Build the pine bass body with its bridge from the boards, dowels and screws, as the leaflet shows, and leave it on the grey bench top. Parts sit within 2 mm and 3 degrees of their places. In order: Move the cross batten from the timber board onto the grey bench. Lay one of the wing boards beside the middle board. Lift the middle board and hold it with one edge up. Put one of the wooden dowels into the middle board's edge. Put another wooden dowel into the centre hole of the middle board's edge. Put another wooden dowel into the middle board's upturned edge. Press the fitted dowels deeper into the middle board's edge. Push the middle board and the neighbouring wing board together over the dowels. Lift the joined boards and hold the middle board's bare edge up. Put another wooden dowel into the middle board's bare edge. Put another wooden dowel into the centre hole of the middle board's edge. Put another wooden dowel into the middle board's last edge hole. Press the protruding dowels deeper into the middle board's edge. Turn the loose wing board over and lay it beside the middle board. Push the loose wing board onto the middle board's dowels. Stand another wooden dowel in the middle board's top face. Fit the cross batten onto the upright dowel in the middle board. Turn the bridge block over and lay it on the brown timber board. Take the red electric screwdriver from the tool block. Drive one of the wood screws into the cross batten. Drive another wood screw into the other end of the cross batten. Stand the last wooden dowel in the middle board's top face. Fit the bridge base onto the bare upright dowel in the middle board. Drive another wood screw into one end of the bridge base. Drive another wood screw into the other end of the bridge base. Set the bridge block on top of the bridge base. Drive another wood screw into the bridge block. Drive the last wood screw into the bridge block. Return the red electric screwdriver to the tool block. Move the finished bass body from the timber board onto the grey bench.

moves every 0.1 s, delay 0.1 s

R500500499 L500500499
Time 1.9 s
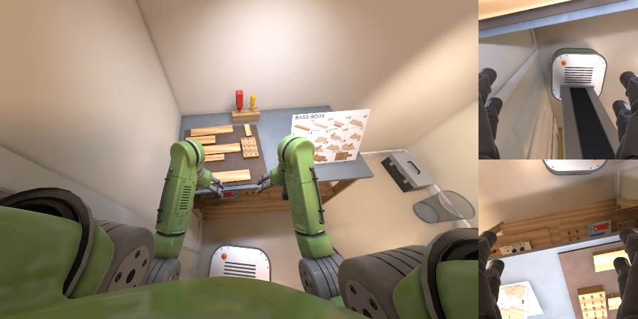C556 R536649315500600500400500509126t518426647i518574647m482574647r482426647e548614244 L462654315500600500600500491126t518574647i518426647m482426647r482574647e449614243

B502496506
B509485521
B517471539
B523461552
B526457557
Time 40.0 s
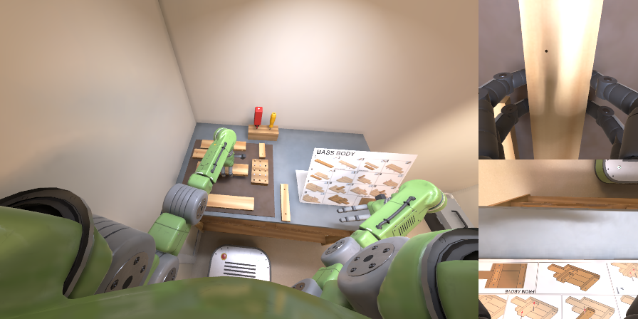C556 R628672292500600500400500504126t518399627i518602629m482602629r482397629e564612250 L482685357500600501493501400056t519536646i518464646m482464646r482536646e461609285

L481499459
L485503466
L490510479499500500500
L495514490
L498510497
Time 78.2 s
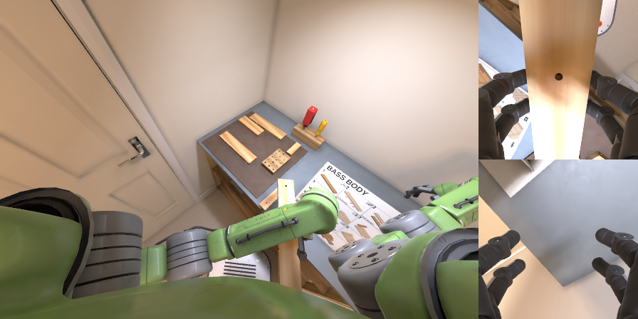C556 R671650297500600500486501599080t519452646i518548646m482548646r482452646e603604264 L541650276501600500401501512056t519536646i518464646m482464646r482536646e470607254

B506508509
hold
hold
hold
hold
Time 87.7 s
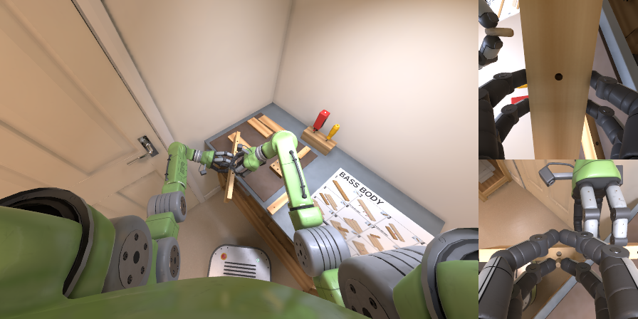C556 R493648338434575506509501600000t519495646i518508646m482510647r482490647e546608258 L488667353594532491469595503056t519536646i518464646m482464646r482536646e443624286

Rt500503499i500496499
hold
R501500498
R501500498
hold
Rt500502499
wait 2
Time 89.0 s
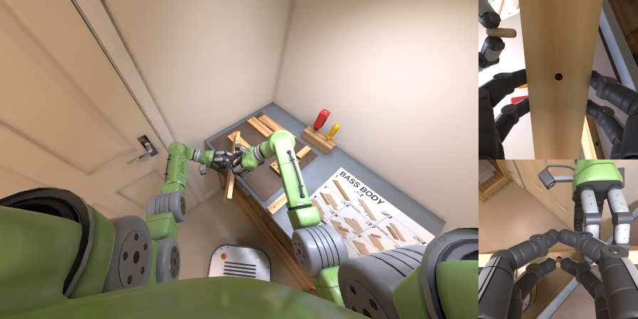C556 R491648338434575505509501600000t519495646i518508646m482510647r482490647e546609259 L488666353594532491469595503056t519536646i518464646m482464646r482536646e443623286

hold
hold
R501501498
R500502499
R499503499
R499504499
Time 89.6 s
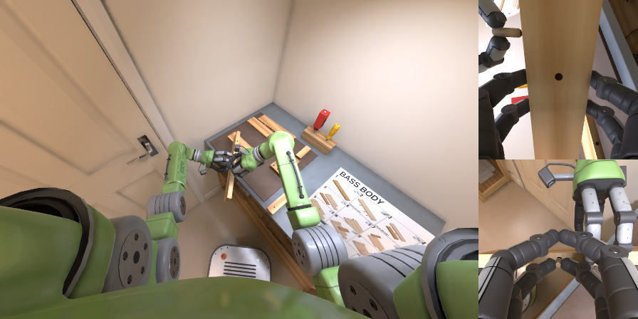C556 R490649338434575505509501600000t519495646i518508646m482510647r482490647e546609259 L488666353594532491469595503056t519536646i518464646m482464646r482536646e443623286

R499504499
R499503499
hold
hold
hold
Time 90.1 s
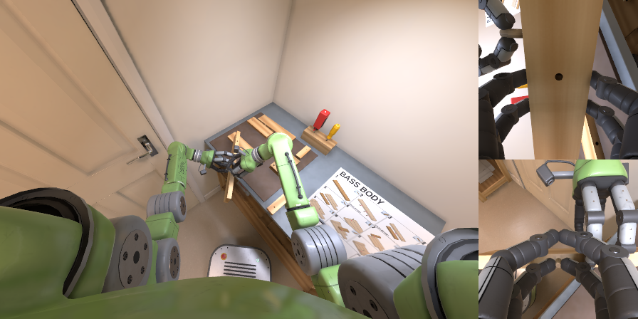C556 R490651338434575505509501600000t519495646i518508646m482509647r482490647e546610259 L488666353594532491468595503056t519536646i518464646m482464646r482536646e443623286

R501499498t500501499i500498499m500495498r500506498
R501498498t500497500i500502500m500499499r500502499
R501497499t500492500i500506500m500503499r500497499
R501496499t500492501i500507501m500504500r500496500
R503493499t500494500m500504500r500495500
R504489498r500497500
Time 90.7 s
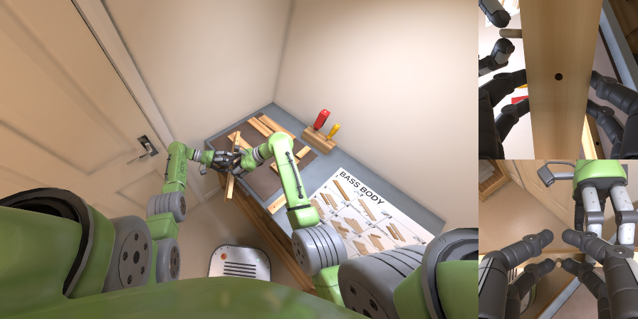C556 R490649338434575505509501600010t519487647i518513647m482513646r482487646e546609259 L488666353594532491469595503056t519536646i518464646m482464646r482536646e443623286

R506482498i500501500m500501500r500499500
R509479499
R514490503500504498500
R519505509499508497500
R524516518497512496500
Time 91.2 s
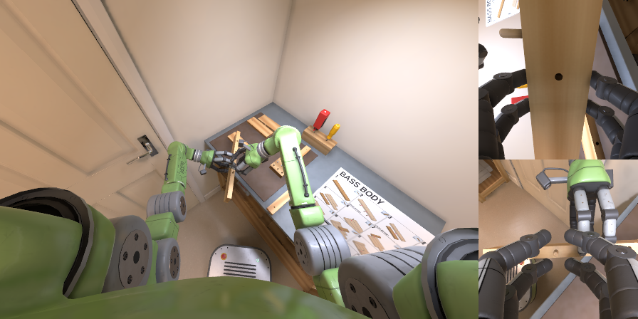C556 R495643339436576508513501599013t519485646i518515647m482515647r482485646e546607259 L488666353594532491469595503056t519536646i518464646m482464646r482536646e443623286

R529520525497514494500
R532522527497516494500
R534523526498517494500
R537523521498518493500
R538524516497518492500
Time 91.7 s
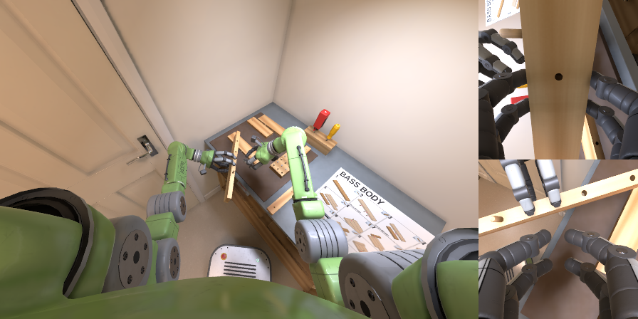C556 R511655353447583519540504592013t519485646i518515647m482515647r482485646e548609263 L488666353594532491468595503056t519536646i518464646m482464646r482536646e443623286

R539525512497519492500
R540526509497520492500
R540526507497520492500
R540525505497519492500
R537521504498514494500
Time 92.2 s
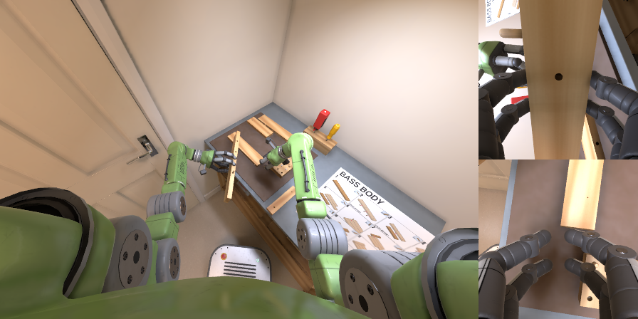C556 R533669360467590528569503572013t519485646i518515647m482515647r482486646e550612265 L488666353594532491468595503056t519536646i518464646m482464646r482536646e443623286

R534516504499509496500
R528509505500505498500
R520505505
R511502503
hold
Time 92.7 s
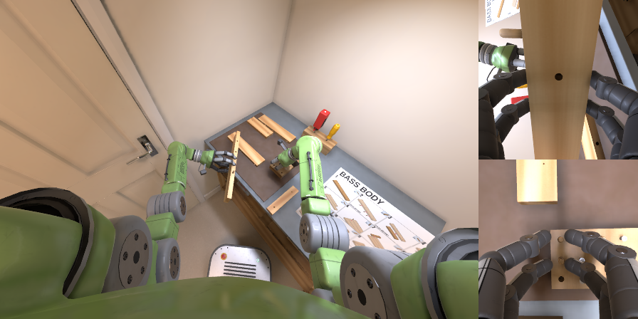C556 R548676363474592530577501564013t519485646i518515647m482515647r482486646e553614267 L488666353594532491468595503056t519536646i518464646m482464646r482536646e443623286

hold
hold
hold
hold
R500499500
hold
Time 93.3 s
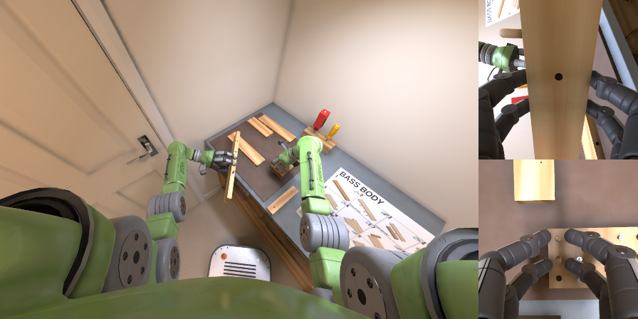C556 R548676363475592530577500564013t519485646i518515647m482515647r482485646e553614267 L488666353594532491469595503056t519536646i518464646m482464646r482536646e443623286

hold
hold
R499503498
R500508497
R500512497500500499500
R500512498
